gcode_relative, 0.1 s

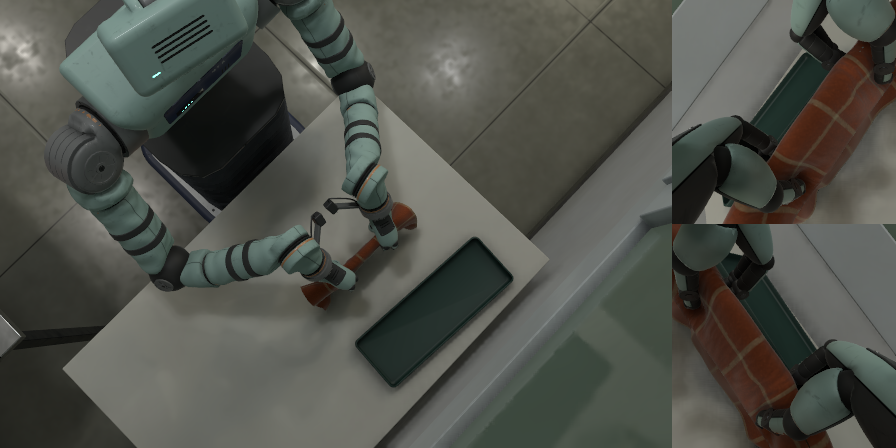R 542 -66 88, -1 0 -100, 98 20 -1, 9, tips 14 22 105, 18 46 107, 3 42 105. L 542 51 87, -1 0 -100, -98 22 1, 1, tips 13 -30 104, 18 -45 104, 3 -43 104. Base. Camera 579 -125 1451, -9 9 -99, 72 70 0

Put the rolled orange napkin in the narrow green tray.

T1 G91 G1 X12.5 Y8.0 Z-3.9 A0.0 B1.3 C-0.7 S0.0
T2 G91 G1 X12.8 Y7.2 Z-3.5 A0.1 B1.3 C-0.7 S0.0
